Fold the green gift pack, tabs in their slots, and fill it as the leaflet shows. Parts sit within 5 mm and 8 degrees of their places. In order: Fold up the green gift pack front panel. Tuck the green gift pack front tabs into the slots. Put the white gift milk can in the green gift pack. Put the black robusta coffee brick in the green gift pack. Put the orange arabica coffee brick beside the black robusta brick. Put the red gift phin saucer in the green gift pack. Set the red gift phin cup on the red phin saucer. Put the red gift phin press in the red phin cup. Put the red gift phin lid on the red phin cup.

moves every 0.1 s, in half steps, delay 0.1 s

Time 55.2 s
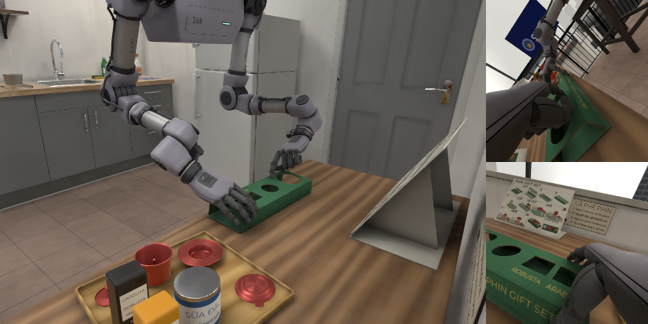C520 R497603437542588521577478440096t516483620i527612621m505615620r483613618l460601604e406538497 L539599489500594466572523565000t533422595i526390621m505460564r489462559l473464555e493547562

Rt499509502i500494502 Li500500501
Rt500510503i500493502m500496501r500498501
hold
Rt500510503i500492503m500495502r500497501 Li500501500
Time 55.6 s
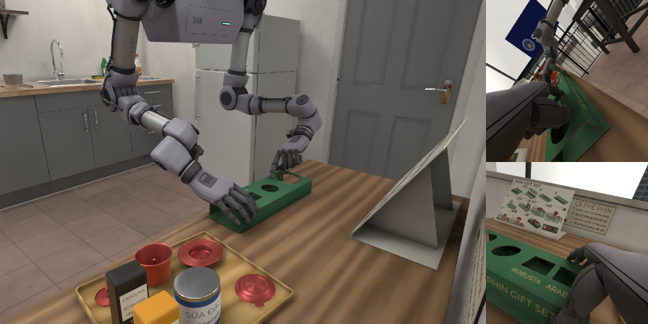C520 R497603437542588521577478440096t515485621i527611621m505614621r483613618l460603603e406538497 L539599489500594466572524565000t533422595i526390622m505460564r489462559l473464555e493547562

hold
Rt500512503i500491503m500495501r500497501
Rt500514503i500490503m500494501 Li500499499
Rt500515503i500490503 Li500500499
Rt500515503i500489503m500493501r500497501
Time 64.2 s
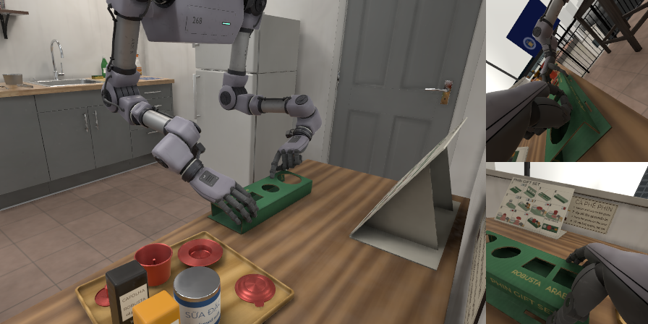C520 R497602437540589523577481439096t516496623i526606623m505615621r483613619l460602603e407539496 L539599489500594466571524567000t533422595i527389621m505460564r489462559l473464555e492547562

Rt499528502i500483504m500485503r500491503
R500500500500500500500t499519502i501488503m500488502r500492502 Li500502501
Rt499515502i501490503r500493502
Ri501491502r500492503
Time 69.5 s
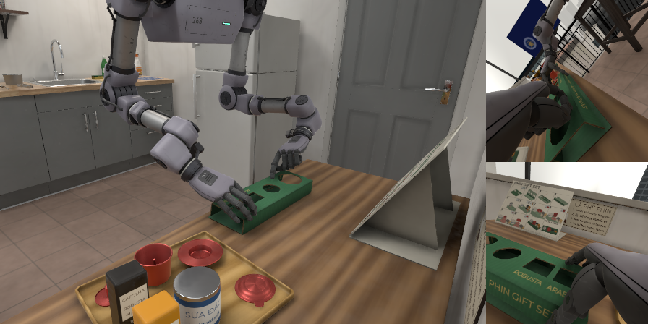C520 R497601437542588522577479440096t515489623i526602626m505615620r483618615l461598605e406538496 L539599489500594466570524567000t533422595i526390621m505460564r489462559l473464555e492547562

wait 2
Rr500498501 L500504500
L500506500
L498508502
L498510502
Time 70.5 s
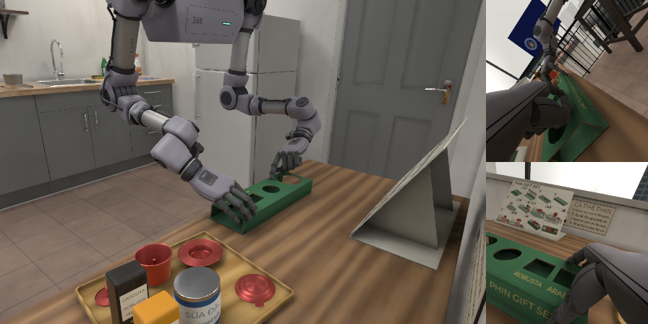C520 R497601437542588522577478440096t515489623i526602626m505615620r483618615l461597606e406538496 L539601489500594465570525567000t533422595i527388621m505460564r489462559l473464555e493547563

Li499505502
hold
Li499506503
Rt502505502i500498501r500497501
Li499507503
R500506502504500506500 L498508500i499506502
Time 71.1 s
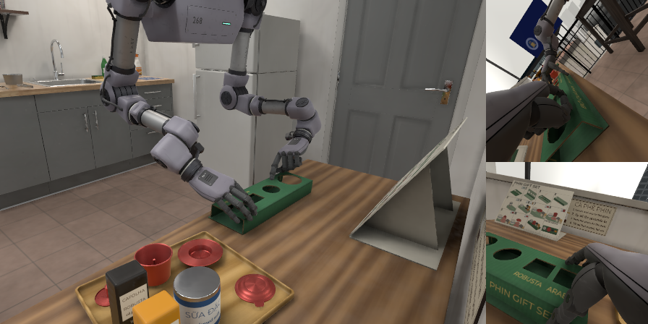C520 R497601437542588522577478440096t515488623i526602626m505615620r483618615l461598606e406538496 L539601489499594465569526567000t533422595i527388621m505460564r489462559l473464555e493547563

R500508502506500510500m500499500r500498501 L498504500
R500508502507500512500 L500500500i499506502
R500506502506500510500t500505501i500496501m500497501 L500496498i499507502
R500506502508502510500t499504501r500497501 L502492498
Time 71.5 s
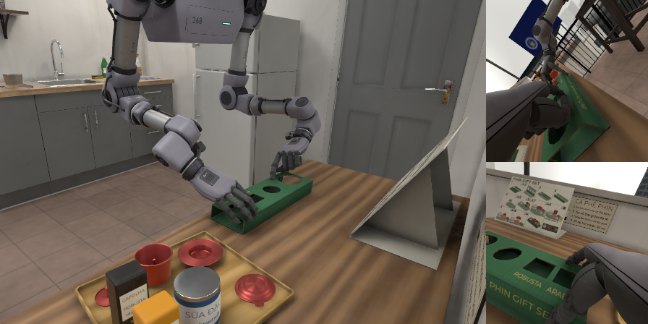C520 R498601436538589524578483439096t516490624i526603625m505616619r483618615l461598605e408539496 L539600489500594466570525568000t533422595i526390622m505460564r489462559l473464555e493547563

R502506500508500510500 L504488498
R502506502508500510500i500495501 L506490498
Rr500498501 L502492498i500502501
R498508504504500508500
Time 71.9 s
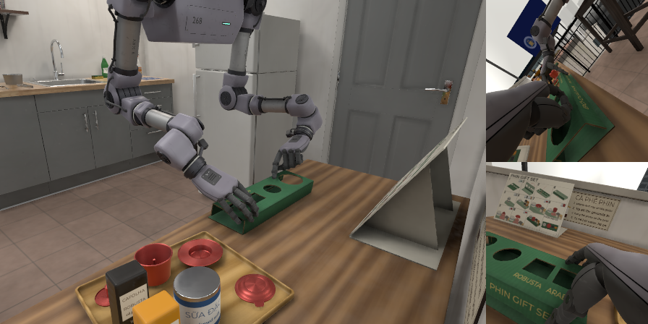C520 R498600436536589527578488438096t516490624i526602625m505616620r483618615l461598605e409540496 L540598488501594466570523568000t533422595i526395623m505460564r489462559l473464555e492547562

Li500498499
Li500497499
Rt499504501 Li500496499
Li500496499
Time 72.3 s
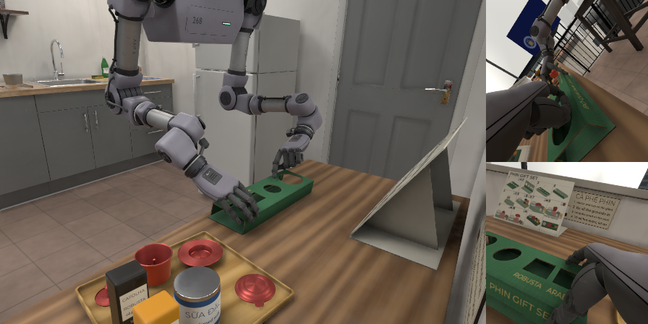C520 R498600436535590527578489438096t516490624i526602625m505616620r483618615l461598605e410540496 L540598488501594466570523568000t533422595i526390622m505460564r489462559l473464555e492547562

Li500498499
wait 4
Rt498504501i500495502
hold
hold
L498502502
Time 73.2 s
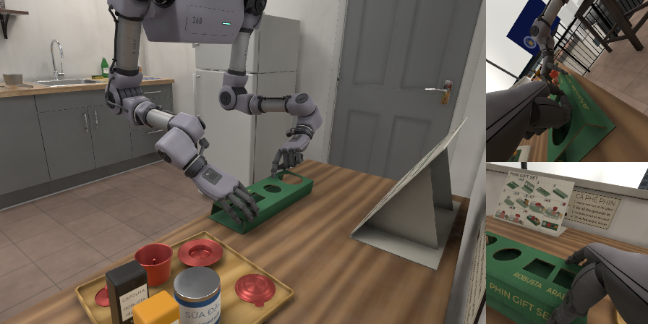C520 R498600436535590527578489438096t515490624i526602625m505616620r483618615l461598605e410540496 L540598488501594466570523568000t533422595i526390621m505460564r489462559l473464555e492547561

R496512504502500502500
R494512506 L498504502
R492512508500500502500 L498504502
R492512508 L498504502
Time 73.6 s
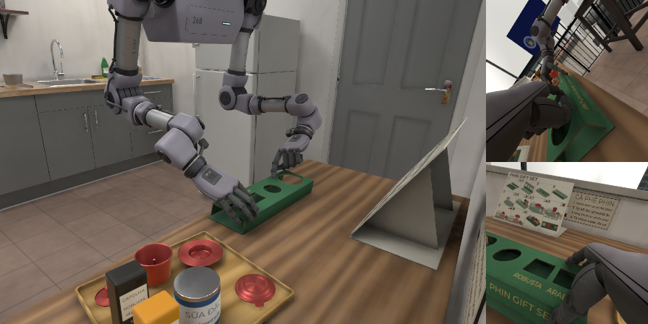C520 R498600436536589527578488438096t515490624i526602626m505616620r483618615l461599605e409540496 L540598488501594466570523568000t533422595i526390621m505460564r489462559l473464555e492547562

R492514508500500502500 L496504504
R492514508 L498504504
R492512508502498502500t500503501r501496501 L498504502
hold
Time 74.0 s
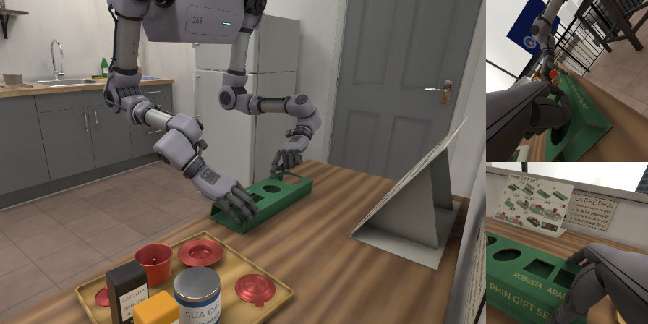C520 R498600437537589525577485438096t515490624i526602626m505616620r483618615l461599605e408539497 L539599489501594466570523568000t533422595i526390621m505460564r489462559l473464555e492547562

R494512506502500504500m500496501
Rt499505501i499493501m500494502r500498501l500501500
hold
hold
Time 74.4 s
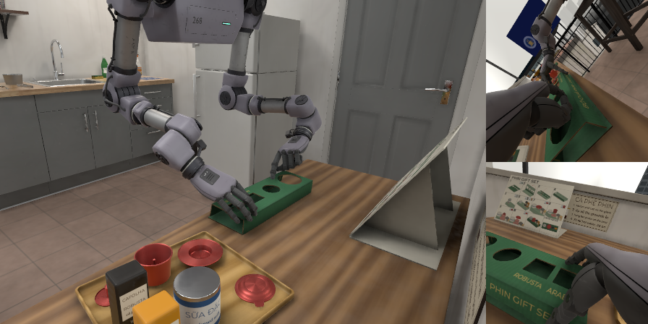C520 R497600437538589525577485439096t515490624i526602625m505616620r483618615l461599605e408539497 L539599489501594466570523568000t533422595i526390621m505460564r489462559l473464555e492547562

Rm500495502l500499500
Rr500497501
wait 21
L498504502
L498506502
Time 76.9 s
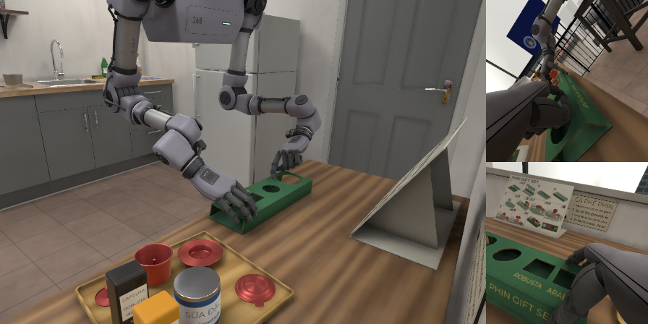C520 R497600437538589525577485438096t515490623i526602625m505616620r483618615l461598605e408539497 L539600489501594466570523568000t533422595i526390621m505460564r489462559l473464555e492547562

L496506504
L496508504
L496510504
Rt501505502m500496502 L496512504i500501501
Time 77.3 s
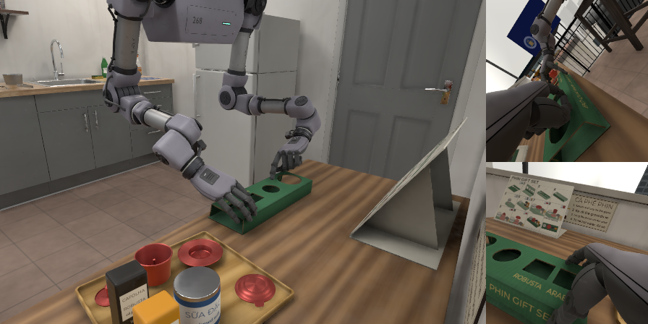C520 R497600437538589525577484438096t514490623i526602625m505615620r483617615l461598605e408539497 L539601489501594466570524568000t533422595i527389621m505460564r489462559l473464555e492547563

Rt501507502i499493502 L496512504
Rt501507502 L494512504i500503502
Rt501506502i499494502
Rm500496501
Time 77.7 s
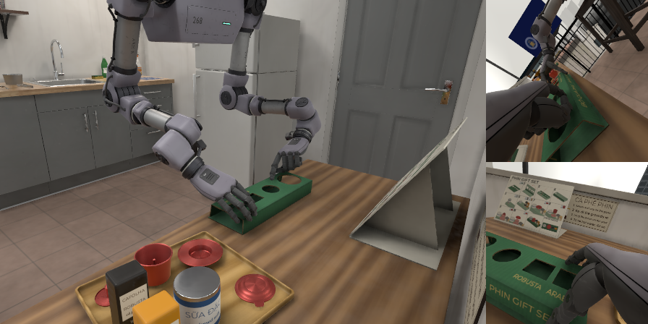C520 R497600437538589525577484439096t515490624i526601625m505616621r483617615l461598605e408539497 L539601489500594465570525567000t533422595i527387620m505460564r489462559l473464555e493547563

hold
hold
R496510504504500506500 L494508502
R496510504506500508500 L496504502
R498508504506500510500 L496500500
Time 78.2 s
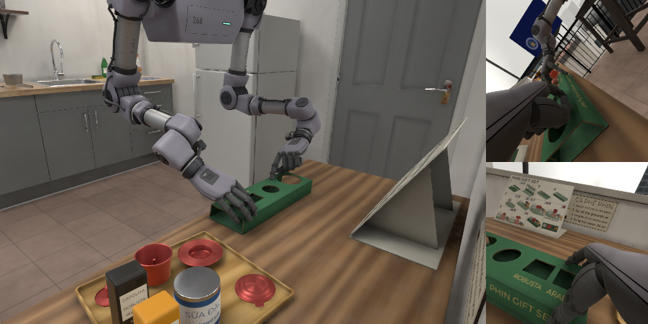C520 R497600437538589525577485439096t515490624i525601626m505615620r483617615l461598605e408539497 L539601489500594465569525567000t533422595i527387621m505460564r489462559l473464555e493547563

R498506504507500512500 L498496500i500504501
R498506502509500512500 L500492500
R500506502508500510500 L502490498i500503500
R500506502508500510500 L502490498i500504501
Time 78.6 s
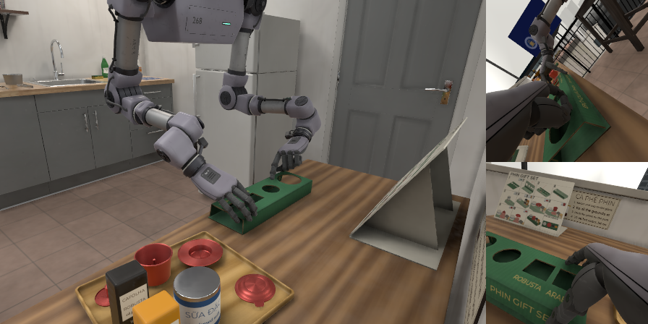C520 R497599437534590528578489438096t515491624i525601626m505615620r483617615l461598605e409540496 L539600489500594466570524568000t533422595i526390621m505460564r489462559l473464555e492547563

R498508504506500510500 L502492500
Li500503501
R496510504 Li500499500
Li500497499
